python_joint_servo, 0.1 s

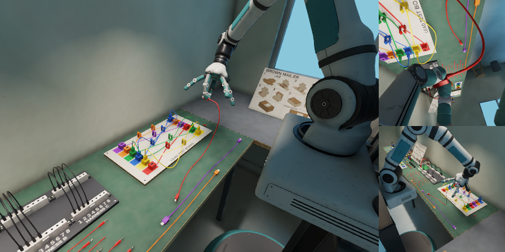R joints 37 30 104 27 72 -162, 475 -179 1029, -3 57 -82, -34 77 55, 76, tips 0 -5 145, 111 -36 129, 69 94 130, -6 15 148, -110 -36 130. Torso joints 735. Base. Camera 162 532 1367, 41 -74 -54, -85 -52 7
arm.servo_j([0.654, 0.526, 1.808, 0.477, 1.265, -2.830])
arm.gripper.move(0.076)
arm.move_thumb(0.000, -0.005, 0.145)
arm.move_index(0.111, -0.036, 0.129)
arm.move_middle(0.069, 0.094, 0.130)
arm.move_ring(-0.006, 0.015, 0.148)
arm.move_little(-0.110, -0.036, 0.130)
torso.move(0.735)
base.move(0.000, 0.000, 0.000)

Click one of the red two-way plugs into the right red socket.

arm.servo_j([0.653, 0.528, 1.806, 0.477, 1.266, -2.829])
arm.gripper.move(0.061)
arm.move_thumb(0.000, 0.007, 0.137)
arm.move_index(0.112, -0.036, 0.129)
arm.move_middle(0.069, 0.095, 0.129)
arm.move_ring(0.000, -0.001, 0.139)
arm.move_little(-0.111, -0.036, 0.129)
